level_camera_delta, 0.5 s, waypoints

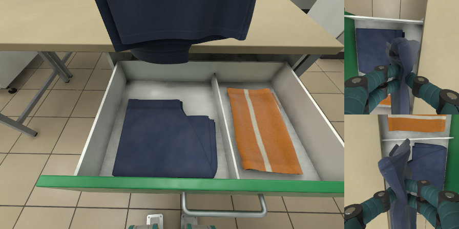R 75 -32 317, 0 100 0, 0 0 -100, 5, tips 0 -12 145, 12 10 145, -12 9 146. L -94 -32 318, 0 100 1, 0 -1 100, 2, tips 0 12 145, 12 -8 146, -12 -8 146. Base. Head 0 57. Camera 420, 0 84 54, 100 0 0

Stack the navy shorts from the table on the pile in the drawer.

R493683523500501500496t500522488i500484492m500484493 L493682524500501500498t500476487i500519491m500518492 B500500500
